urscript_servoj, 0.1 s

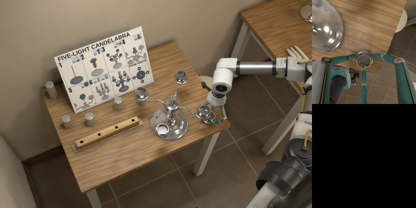R joints 80 74 -98 104 -98 73 -23, 429 -364 48, -1 0 -100, -57 -82 0, 63, tips 0 -38 199, 33 19 199, -33 19 199. Torso joints 360. Base. Camera 100 443 1552, 32 -39 -86, -73 -69 4
servoj([1.3925, 1.2995, -1.7064, 1.8217, -1.7167, 1.2655, -0.4094])
rq_move(162)
set_thumb([0.000, -0.038, 0.199])
set_index([0.033, 0.019, 0.199])
set_middle([-0.033, 0.019, 0.199])
set_torso([0.360])
set_base([0.000, 0.000, 0.0000])

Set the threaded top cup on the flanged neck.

servoj([1.3973, 1.2970, -1.7293, 1.8184, -1.7219, 1.2440, -0.4071])
set_base([0.000, 0.000, 0.0001])
